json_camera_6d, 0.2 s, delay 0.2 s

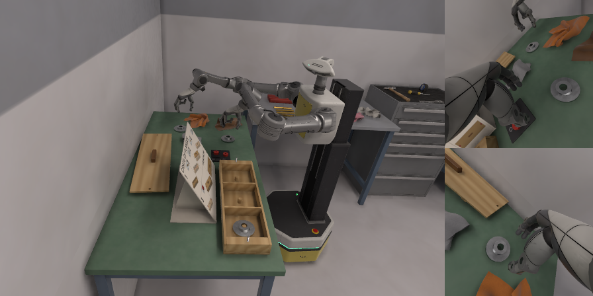R -247 -252 1830, -6 86 51, -96 8 -26, 64, tips 12 11 134, 26 91 135, 6 91 135, -10 43 71. L 49 -130 1629, -7 86 50, 97 17 -16, 65, tips 12 -10 134, 26 -91 136, 7 -91 136, -11 -44 71. Base. Camera 866, 7 -86 -51
{"right": {"position": [-0.247, -0.252, 1.830], "rotation": [0.270, 0.503, -0.821, -0.961, 0.085, -0.264], "gripper": 0.064, "thumb": [0.012, 0.011, 0.134], "index": [0.026, 0.091, 0.135], "middle": [0.006, 0.091, 0.135], "ring": [-0.010, 0.043, 0.071]}, "left": {"position": [0.049, -0.130, 1.629], "rotation": [0.224, -0.476, 0.850, 0.972, 0.170, -0.161], "gripper": 0.065, "thumb": [0.012, -0.010, 0.134], "index": [0.026, -0.091, 0.136], "middle": [0.007, -0.091, 0.136], "ring": [-0.011, -0.044, 0.071]}, "base": [0.000, 0.000, 0.000]}

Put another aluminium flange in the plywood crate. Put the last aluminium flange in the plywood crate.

{"right": {"position": [-0.265, -0.217, 1.838], "rotation": [0.268, 0.505, -0.820, -0.961, 0.079, -0.265], "gripper": 0.064, "thumb": [0.012, 0.011, 0.134], "index": [0.026, 0.091, 0.135], "middle": [0.006, 0.091, 0.135], "ring": [-0.010, 0.043, 0.071]}, "left": {"position": [0.041, -0.145, 1.697], "rotation": [0.317, -0.462, 0.828, 0.946, 0.219, -0.240], "gripper": 0.065, "thumb": [0.012, -0.010, 0.134], "index": [0.026, -0.091, 0.136], "middle": [0.007, -0.091, 0.136], "ring": [-0.011, -0.044, 0.071]}, "base": [0.000, 0.000, 0.000]}
